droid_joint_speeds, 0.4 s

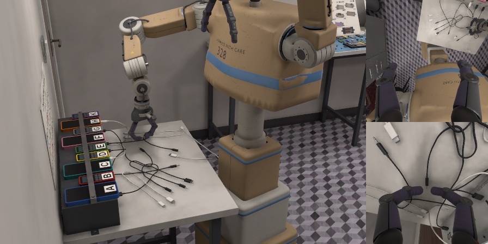R joints 80 32 -112 102 -67 -15 155, 338 -257 60, 1 -5 -100, 100 7 0, 14, tips 0 -16 130, 0 15 131. L joints 170 6 -117 94 -74 77 -101, 256 124 559, 0 0 -100, 0 -100 0, 126, tips 0 75 146, 0 -74 147. Torso joints 616. Base. Camera 975 1108 870, -46 -77 -44, -85 52 -2

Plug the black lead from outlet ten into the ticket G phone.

[-0.01, -0.01, 0.00, -0.04, 0.01, 0.01, -0.02, 0.89, 0.000, 0.000, 0.000, 0.000, 0.000, 0.000, 0.00, 0.00, 0.00, 0.00, 0.00, 0.00, 0.00, 0.00, 0.000, 0.000, 0.000, 0.000, 0.000, 0.000, 0.000, 0.000, 0.000, 0.000]
